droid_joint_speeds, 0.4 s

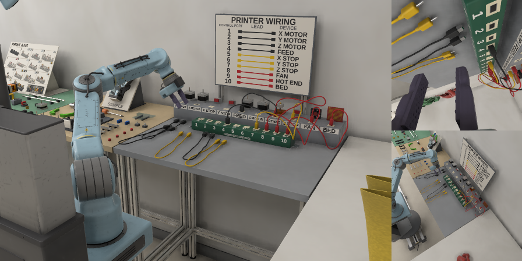R joints -51 66 -92 71 10 97 45, 649 67 982, 9 -56 -83, 98 -7 16, 35. Torso joints 399. Base. Camera -642 -769 1419, 80 49 -34, 52 -86 -1

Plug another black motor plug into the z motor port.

[-0.04, -0.18, -0.22, 0.97, 1.49, -0.70, 0.38, 0.52, 0.002, 0.000, 0.001, 0.000]
